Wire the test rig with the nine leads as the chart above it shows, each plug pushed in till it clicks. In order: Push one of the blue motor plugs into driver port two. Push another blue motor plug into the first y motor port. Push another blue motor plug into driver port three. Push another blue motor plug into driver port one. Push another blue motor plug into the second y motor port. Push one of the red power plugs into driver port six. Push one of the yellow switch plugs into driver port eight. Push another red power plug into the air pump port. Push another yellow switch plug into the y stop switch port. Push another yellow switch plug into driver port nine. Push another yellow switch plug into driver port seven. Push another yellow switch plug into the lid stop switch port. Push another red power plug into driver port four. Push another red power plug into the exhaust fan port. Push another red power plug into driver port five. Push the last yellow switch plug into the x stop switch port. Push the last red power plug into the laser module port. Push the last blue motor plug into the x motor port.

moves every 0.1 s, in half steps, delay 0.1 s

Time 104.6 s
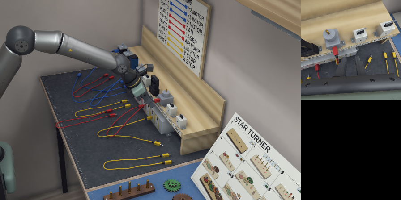C532 R513716586556582511519500402022e398636558

R515550462500530500500
R516558461500534500500
R516562458500534500500
R513562458500534500500
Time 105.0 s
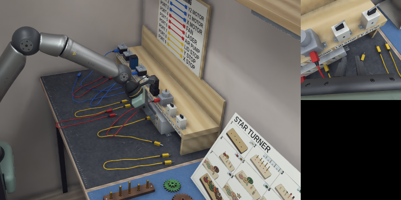C532 R516726578557582498497500400022e402640564

R512558460500534500500
R510550466498530499500
R506536476498520499500
R503522485500512500500
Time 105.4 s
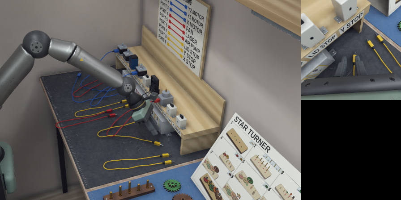C532 R519739569555582484472500404022e407647574

R501510491500506500500
hold
hold
hold
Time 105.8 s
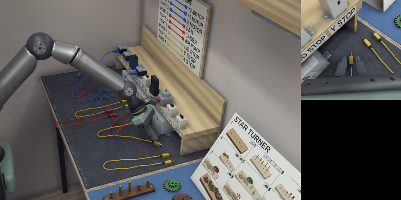C532 R519742567554582481467500406022e409649576

R500506500500502500500
R499512502500506500500
R499524502500508500500
R499530502500510500500e511516512
R499528502e512514508
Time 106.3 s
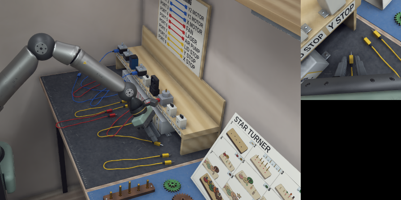C532 R519746567553582478462500407022e410652579

R498520499e507510507
R498510499
R500504500
hold
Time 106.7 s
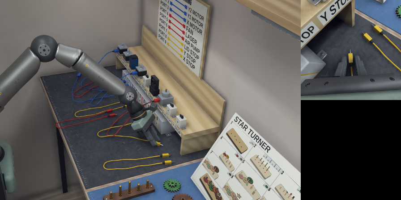C532 R519749567553582477460500408022e411653579

hold
R500500500500500500478
hold
hold
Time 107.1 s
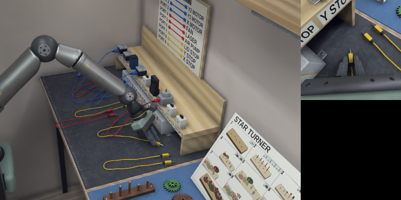C532 R519750567553582477460500408011e411653580

hold
R500498500
R500488500501500503500
R500478500502498504500
R501472498503492509500
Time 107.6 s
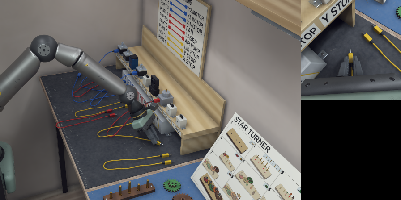C532 R519747567552583478461500408011e411652578

R502472497505486515500
R502470494506482520500
R502466494507476522500
R502462489507470519500
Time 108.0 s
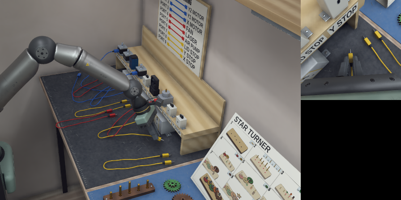C532 R519741566543589486472499404011e412649569

R505460484505466515500
R507458483502464508500
R510460481502464501500
R512460482502464494500
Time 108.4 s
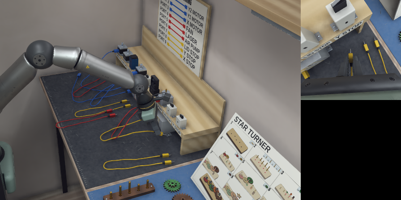C532 R520732563537593499497500400011e414648556

R513462484503466488500
R513462487504468483500
R513464487505470482500
R512468489505472482500
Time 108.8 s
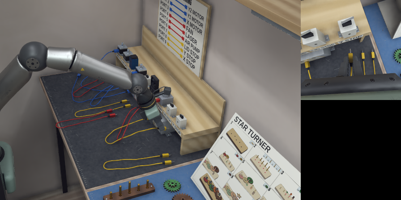C532 R523724560545589512523501403011e412645546

R511472490505474482500
R509482494503482488500
R505488496503490492500
hold
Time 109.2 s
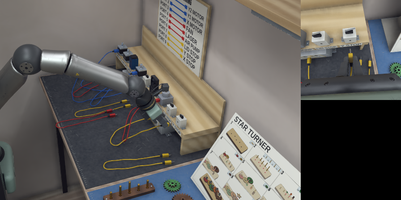C532 R525719558552583522539500408011e409643537

R500498500
R502500501500500500500
R500500500
R503500499
R512500503
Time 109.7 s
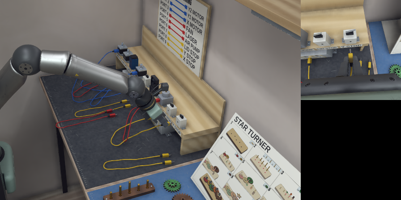C532 R526718558552582523540500408011e409643536

R523500505501498498500
R526502508
R523500508
R526500512
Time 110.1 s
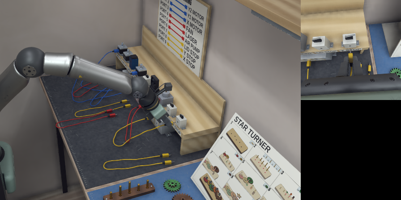C532 R530718559553582524540501409011e412645536

R529500514
R531500515
R529500514
R524500511
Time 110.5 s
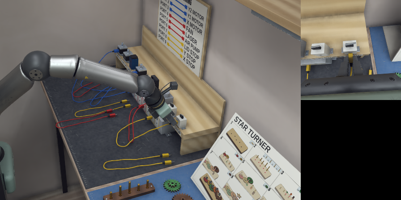C532 R534718561552582523540501409011e416650538

R522500510
R514500507
R507500504
R503500502
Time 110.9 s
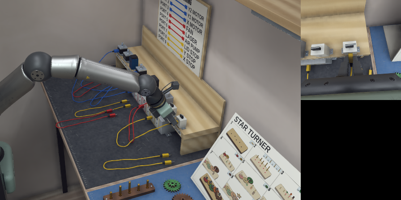C532 R534718561551583523540501409011e417650538

R499500502501500496500
hold
hold
R499498502501500498511
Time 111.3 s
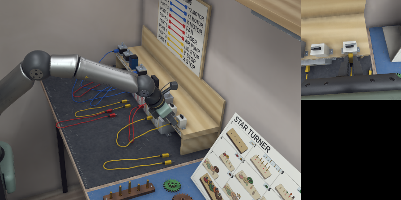C532 R534718561553582523540500408011e416649538

hold
hold
hold
R499498497
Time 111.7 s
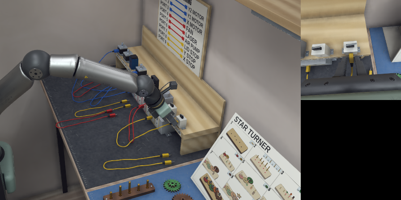C532 R534718561553581523540500408022e415648538

R493490496
R487482491499500502500
R479480481497502508500
R473486472495504511500
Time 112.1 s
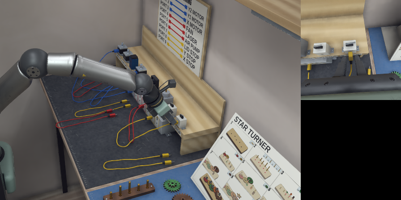C532 R532715559552582523540500408022e414647538

R474496464495506511500
R479512460495506511500
R490530465497506508500
R496542473499506502500
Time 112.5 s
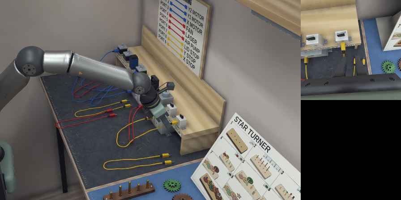C532 R527716552546587518536500407022e411645537

R499562483501508496500e507508486
R499580490503508492500
R501586496504510491500
R500578500504510491500
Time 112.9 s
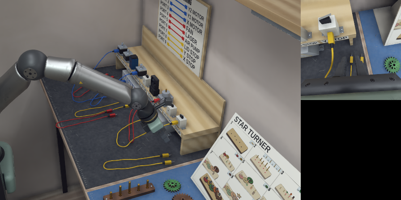C532 R527731548550585516530500405022e413647535

R500558500503506492500
R501536498502504494500
R500516500
hold
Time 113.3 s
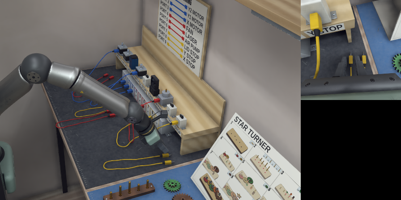C532 R527742548556582515526500403022e416649534

hold
R499504502500502500500
R499512502500504500500
R499524502499506502500
R499532502499508502500
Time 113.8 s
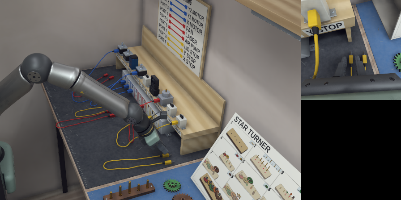C532 R527743548556582514524500403022e416650535

R501528503
R500518500
R501508498
hold
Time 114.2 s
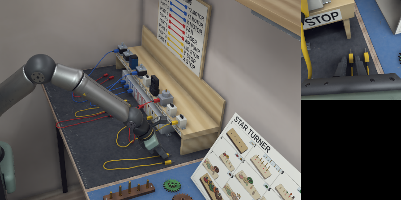C532 R527749549556582512521500402022e418652537

R500500500
hold
R500500500500500500478
hold
hold
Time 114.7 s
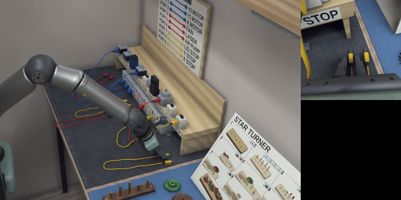C532 R527750548556582512521500402011e418652537

hold
R500498500
R497488501
R493478500
R477470499501500503500
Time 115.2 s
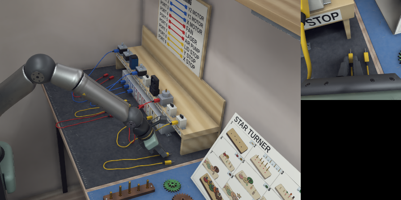C532 R526747549556582512521500402011e417650537

R458466499498498506500
R437460497497496508500
R427460498499496509500
R432462501499496509500
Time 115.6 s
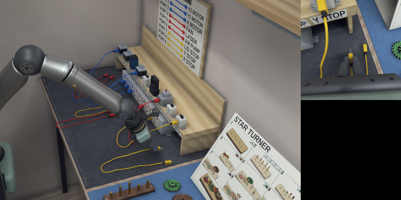C532 R516740548552584512523499403011e410644537

R441468506497496508500
R445470514498496506500
R449470519498496506500
R454472527498496506500
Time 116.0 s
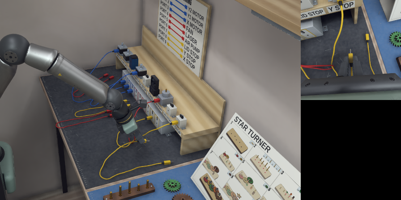C532 R502732550548587512526500403011e398635538

R457472536499496504500
R460472546499496502500
R463472552499496502500
R464472558502496501500
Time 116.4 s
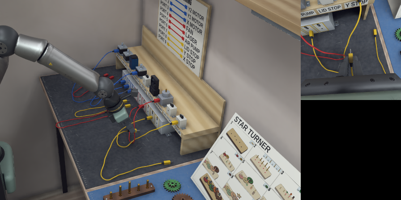C532 R493726559545588513529499404011e389630542

R468474560502496501500
R476480558500496500500
R485490552500496500500
R492498545501496498500
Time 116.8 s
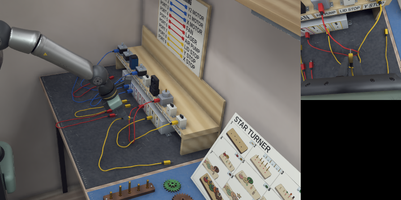C532 R486721573545588515532500405011e382627547

R500504540501496498500
R509512537502496497500
R519520534501496496500
R525528528501496496500
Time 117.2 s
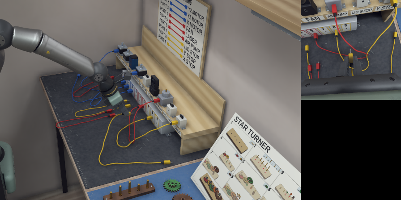C532 R487723580546587517534500406011e384627549

R532538524503496495500
R545548522504496493500e558528500
R555558522503496492500e567536501
R558562521503494492500
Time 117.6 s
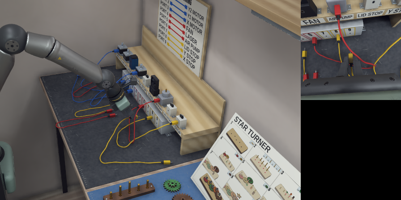C532 R496732586549585520537500407011e393632551

R552558522503494492500
R541542515502498494500
R525526509502498497500
hold
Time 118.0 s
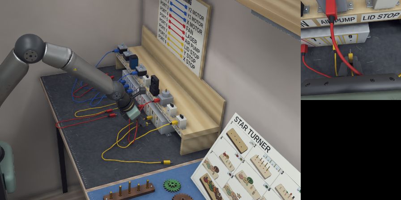C532 R506743590552583522540500408011e406641552

R503502499501500498500
hold
hold
R513500502
